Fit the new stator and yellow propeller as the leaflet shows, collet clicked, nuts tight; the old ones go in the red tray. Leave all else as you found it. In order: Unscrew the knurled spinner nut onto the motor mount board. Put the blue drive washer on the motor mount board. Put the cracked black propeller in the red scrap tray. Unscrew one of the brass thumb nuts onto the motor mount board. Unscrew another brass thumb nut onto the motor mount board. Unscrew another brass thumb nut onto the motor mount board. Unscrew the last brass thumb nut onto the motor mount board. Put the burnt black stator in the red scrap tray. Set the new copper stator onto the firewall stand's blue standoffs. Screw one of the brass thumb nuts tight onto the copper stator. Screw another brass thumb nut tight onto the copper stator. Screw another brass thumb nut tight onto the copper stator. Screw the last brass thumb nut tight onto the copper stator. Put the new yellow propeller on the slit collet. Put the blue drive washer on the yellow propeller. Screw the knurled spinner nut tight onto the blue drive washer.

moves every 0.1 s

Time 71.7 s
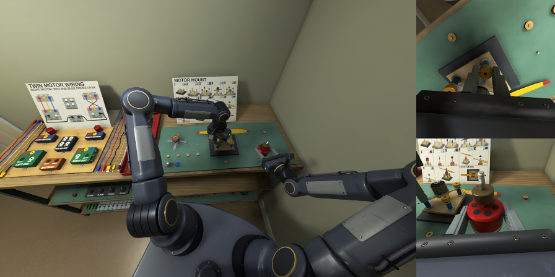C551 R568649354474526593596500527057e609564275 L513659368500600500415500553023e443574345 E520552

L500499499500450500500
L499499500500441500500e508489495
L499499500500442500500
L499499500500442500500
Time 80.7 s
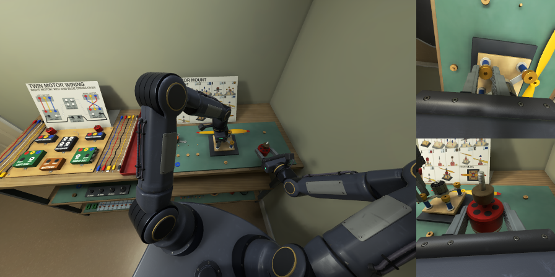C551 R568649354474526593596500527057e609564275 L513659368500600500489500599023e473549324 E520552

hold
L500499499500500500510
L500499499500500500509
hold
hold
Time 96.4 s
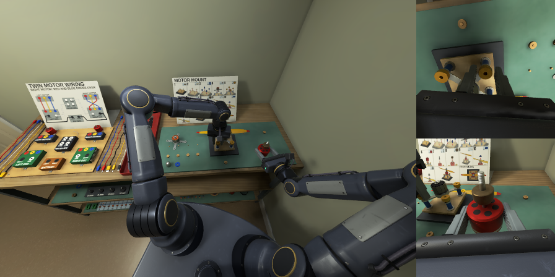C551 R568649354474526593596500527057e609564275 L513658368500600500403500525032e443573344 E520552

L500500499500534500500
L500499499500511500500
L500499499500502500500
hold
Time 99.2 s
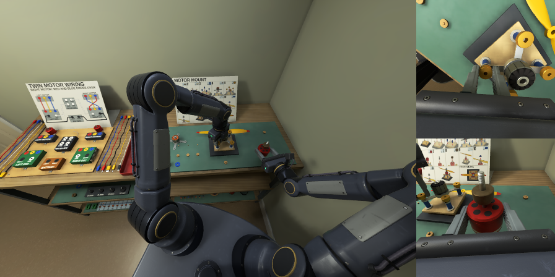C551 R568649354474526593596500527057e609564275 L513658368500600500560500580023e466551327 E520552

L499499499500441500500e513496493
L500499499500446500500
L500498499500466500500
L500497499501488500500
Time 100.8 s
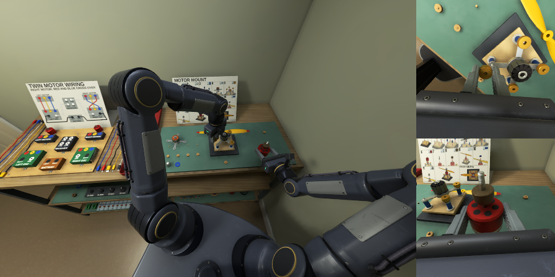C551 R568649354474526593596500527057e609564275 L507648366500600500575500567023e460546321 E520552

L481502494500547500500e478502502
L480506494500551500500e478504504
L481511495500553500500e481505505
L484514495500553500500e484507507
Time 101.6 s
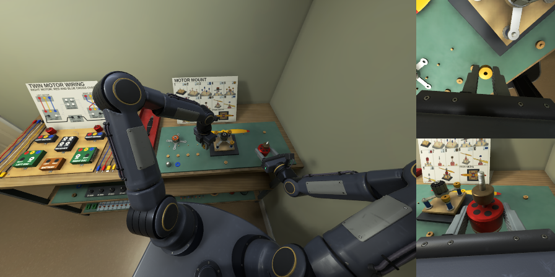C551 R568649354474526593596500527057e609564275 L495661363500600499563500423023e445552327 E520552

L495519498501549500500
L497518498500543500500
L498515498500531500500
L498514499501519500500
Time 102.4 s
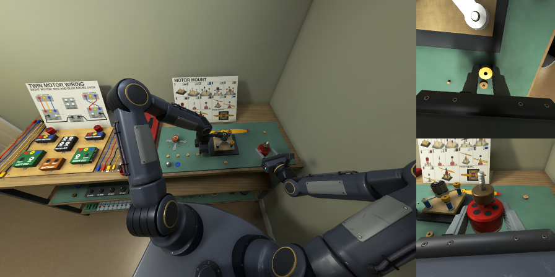C551 R568649354474526593596500527057e609564275 L493676363500600500507500400023e444562336 E520552

L500504499
hold
hold
L500500499500500500511
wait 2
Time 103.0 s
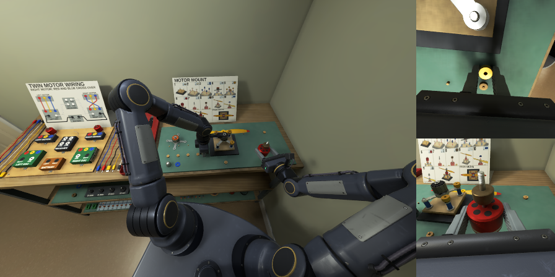C551 R568649354474526593596500527057e609564275 L493677363500600500507500400023e444563337 E520552

hold
hold
hold
L499492499500503500500
L500479500500509500500
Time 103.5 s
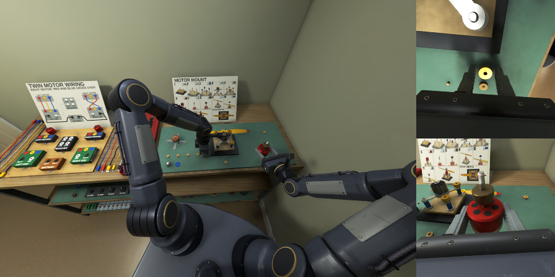C551 R568649354474526593596500527057e609564275 L493676363500600500505500400034e444562336 E520552

L502468501500518500500
L506461503500530500500
L510461506500536500500
L515463510500538500500
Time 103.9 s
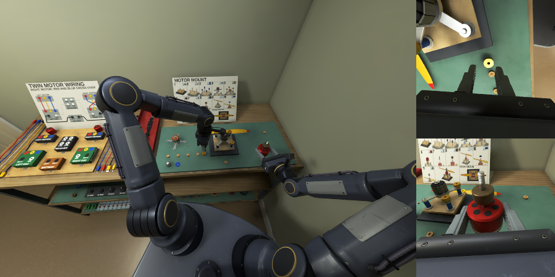C551 R568649354474526593596500527057e609564275 L496660365500600500465500406034e440558331 E520552

L520470514500537500500
L525474517500538500500
L530480520500539500500
L535483524500543500500
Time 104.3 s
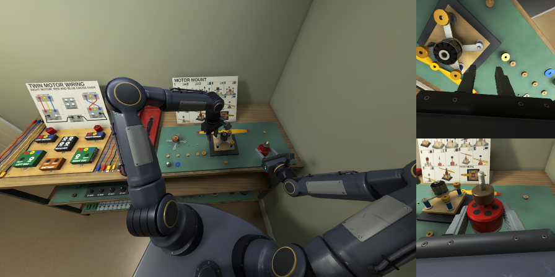C551 R568649354474526593596500527057e609564275 L507648372500600500419500441034e444561336 E520552

L539488526500546500500e526528527
L543493529500549500500
L540497527501546500500
L531500521501536500500
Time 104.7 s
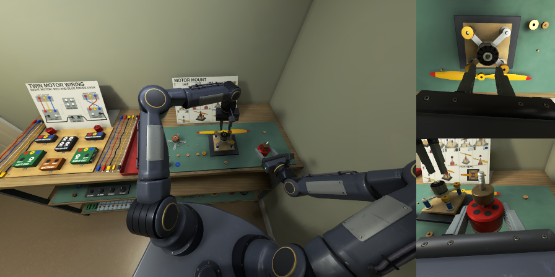C552 R568649354474526593596500527057e609564275 L525645385500600499400500508034e457574346 E520552

L521504514501527499500
L511510508501520499500
L505510503501512500500
L501504501500505500500
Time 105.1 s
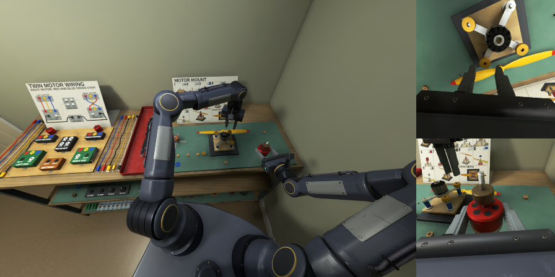C551 R568649354474526593596500527057e609564275 L531648389500600500408500538034e464580349 E520552

hold
L499499499
hold
L499505499
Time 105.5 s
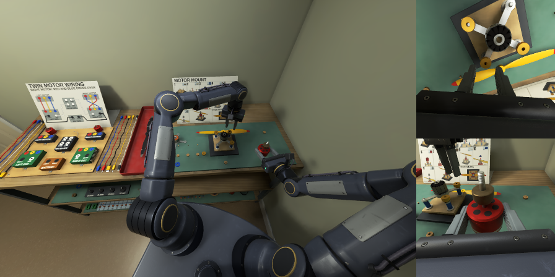C551 R568649354474526593596500527057e609564275 L532649389500600500409500540034e464580350 E520552

L499516498
L499523498
L499523499
L499516499
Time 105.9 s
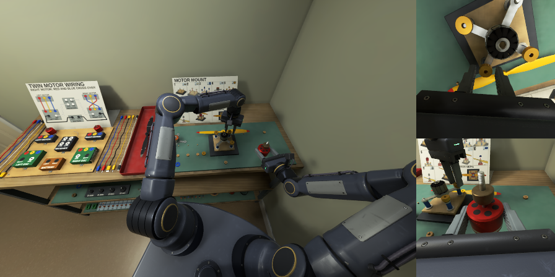C551 R568649354474526593596500527057e609564275 L531657389500600499408500540034e464583351 E520552

L499506499
hold
hold
L500499499501500500466
hold
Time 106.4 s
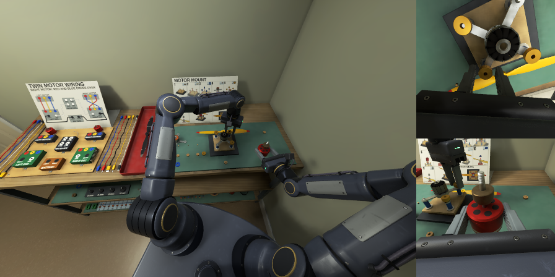C551 R568649354474526593596500527057e609564275 L531659389500600500408500540034e464584351 E520552

hold
hold
hold
hold
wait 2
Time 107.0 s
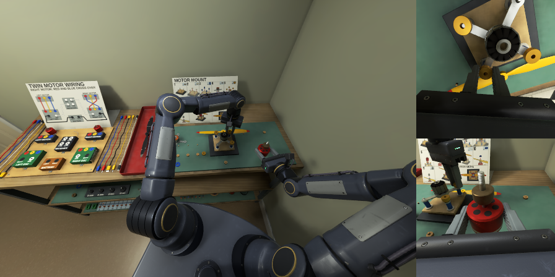C551 R568649354474526593596500527057e609564275 L531659389500600500408499540023e464584351 E520552

L499499499500475499500e501501501
L499499499500450499500
L499499499500442500500
L499499499500441500500
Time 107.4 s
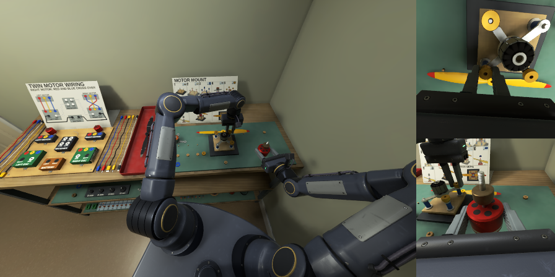C551 R568649354474526593596500527057e609564275 L531659389500600500402500482023e466582350 E520552

L499499499500441500500e505495497
L499499499500442500500
L499499499500441500500
L498499499500441500500
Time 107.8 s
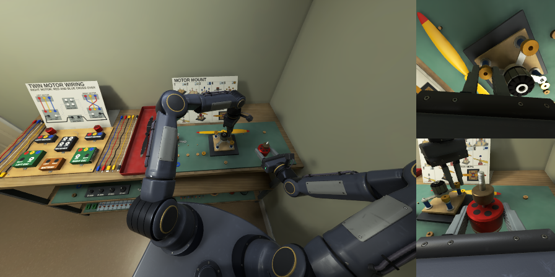C551 R568649354474526593596500527057e609564275 L532659389500600500453500412023e468578348 E520552

L498499499500442500500
L498499499500441500500
L498499498500441500500e507494496
L498499498500441500500
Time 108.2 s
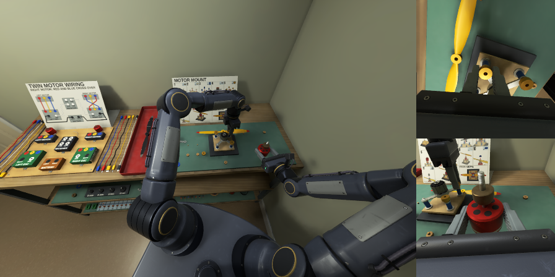C552 R568649354474526593596500527057e609564275 L532659389500600500539500408023e471574346 E520552

L498499498500442500500
L498499498500441500500
L498499498500440500500
L499499498500441500500e509495495
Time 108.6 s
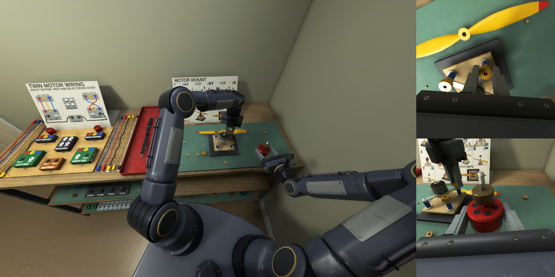C552 R568649354474526593596500527057e609564275 L531659389500600500597500474023e475570342 E520552

L499499497500442500500
L499499497500440500500
L499499497500441500500
L499499498500442500500
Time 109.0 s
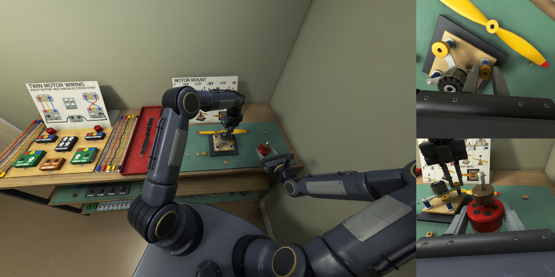C552 R568649354474526593596500527057e609564275 L531659389500600500581500558023e479568339 E520552

L499499498500441500500
L500499498500441500500e511498494
L500499498500441500500
L500499498500446499500
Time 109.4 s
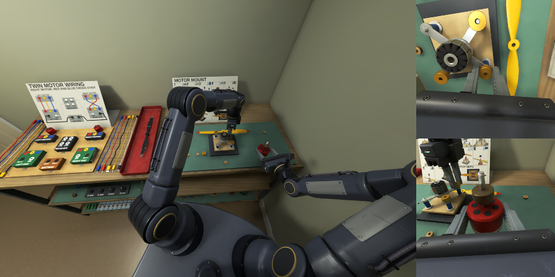C551 R568649354474526593596500527057e609564275 L531659389500600500504500600023e485566336 E520552

L500499498500467499500
L500499499500488500500
hold
hold
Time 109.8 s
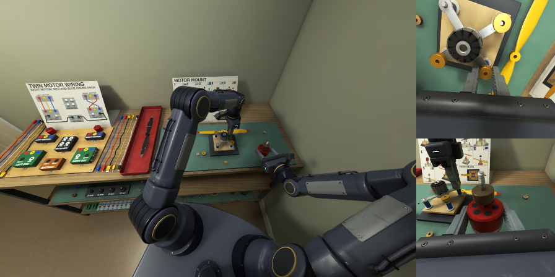C551 R568649354474526593596500527057e609564275 L531659389500600500474500597023e487565335 E520552

L500499499500501500510
L500499499500501500509
hold
hold
hold
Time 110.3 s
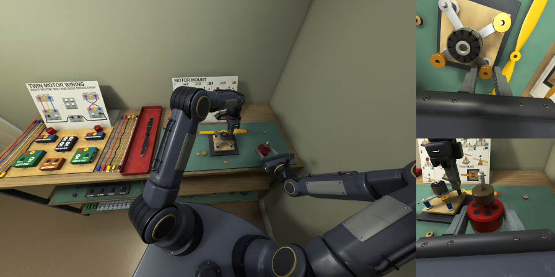C551 R568649354474526593596500527057e609564275 L532659389500600500475500597032e487565335 E520552

hold
L498500499500504500500
L498500499500525500500
L499499499500547500500
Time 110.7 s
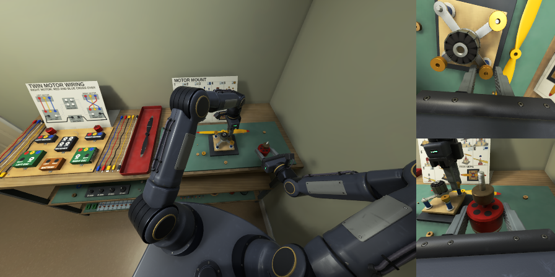C551 R568649354474526593596500527057e609564275 L531659389500600500492500600032e486565335 E520552

L499499499500556500500
L499499499500559500500
L499499499500558500500e486508510
L499499499500559500500
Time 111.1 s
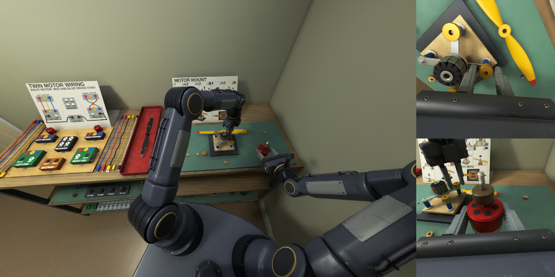C551 R568649354474526593596500527057e609564275 L532659389500600500570500571032e480567339 E520552

L499499500500559500500
L499499499500558500500
L499500499500559500500
L499500499500559500500
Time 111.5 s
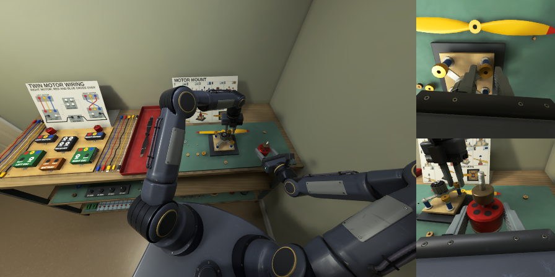C551 R568648354474526593596500527057e609563275 L531659389500600500599500488032e476570342 E520552

L499499499500558500500
L499499499500560500500e490511509
L499500499500559500500
L499500500500558500500
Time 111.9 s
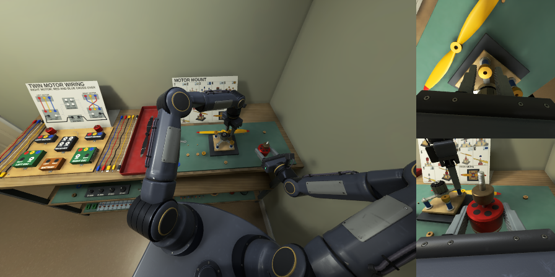C551 R568648354474526593596500527057e609563275 L531659389500600500562500421032e471574345 E520552

L500499499500558500500
L500499499500557500500
L499499499500559500500
L499499499500559500500e493512507
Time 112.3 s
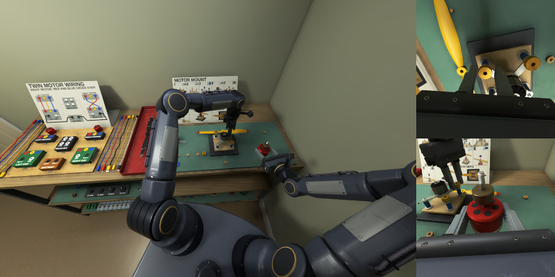C551 R568649354474526593596500527057e609563275 L531659389500600500467500406032e469577348 E520552

L499499499501558500500
L499500499501559500500
L500500499500560500500
L499499499500559500500
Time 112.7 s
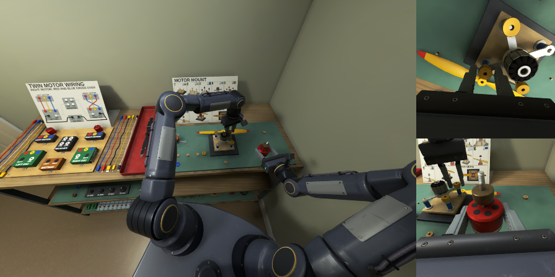C551 R568649354474526593596500527057e609564275 L531659389500600500405500468032e466581350 E520552

L499499499500558500500e495512506
L500499499500555500469
L499500499500535500500
hold
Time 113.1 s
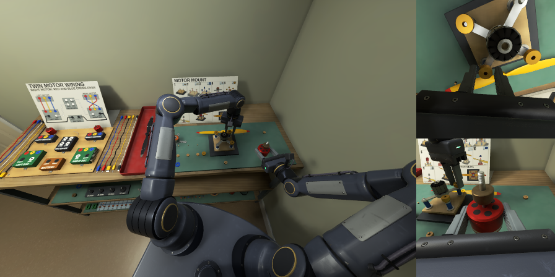C552 R568649354474526593596500527057e609564275 L531659389500600500408500539032e464585351 E520552

hold
hold
hold
L500499500500496500500
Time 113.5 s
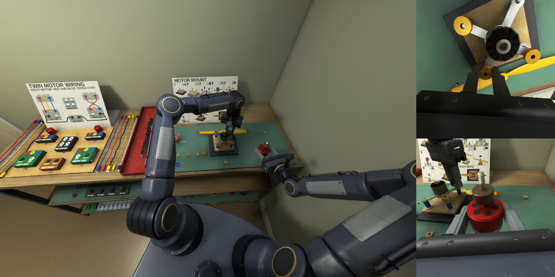C551 R568649354474526593596500527057e609564275 L531659389500600500408500540023e464585352 E520552

L500499500500475500500
L500499500500453500500
L499499500500444500500e504494497
L499499500501440500500
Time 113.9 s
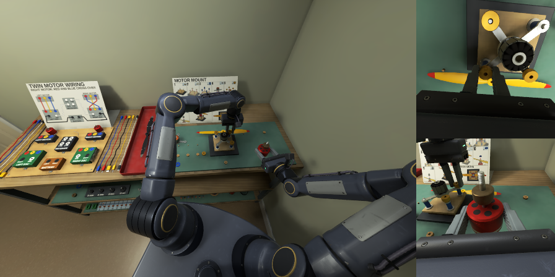C551 R568649354474526593596500527057e609564275 L532659389500600500402500482023e465582351 E520552

L499499500501441500500
L499499499500440500500
L498499499500440500500e505494496
L498499499500440500500
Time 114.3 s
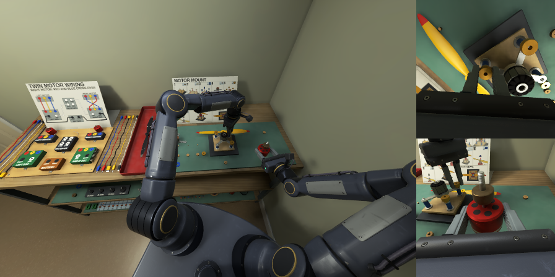C551 R568649354474526593596500527057e609564275 L532659389500600500452500412023e468578348 E520552

L498499499500440500500
L498499499500441500500
L498499498500441500500
L498499498500441500500e508493495
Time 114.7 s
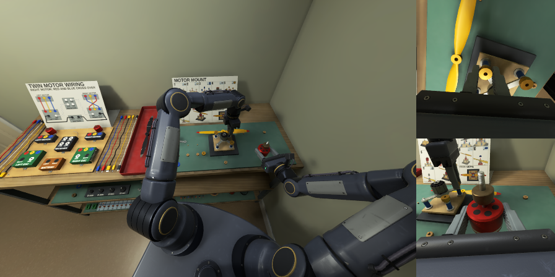C551 R568649354474526593596500527057e609564275 L532659389500600500528500404023e471574346 E520552

L498499498500441500500
L498499498500440500500
L498499497500440500500
L498499497499442500500e509495495
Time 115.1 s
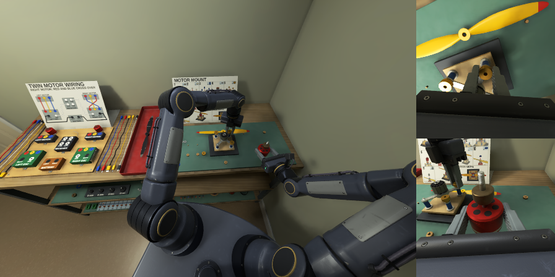C552 R568649354474526593596500527057e609564274 L531659389500600501596500474023e475570342 E520552

L499499497499442500500
L499499497499442500500
L499499497499442500500
L499499497500441500500
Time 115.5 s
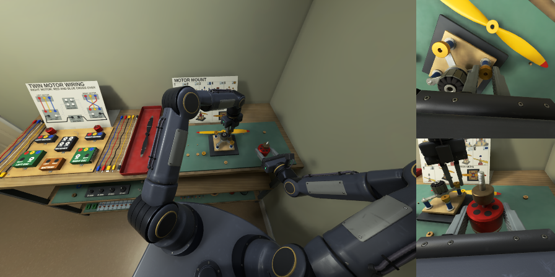C552 R568649354474526593596500527057e609564275 L531659389500600500581500559023e479568339 E520552

L500499497500442500500e510497494
L500499498500442500500
L500499498500442500500
L500499498500446499500
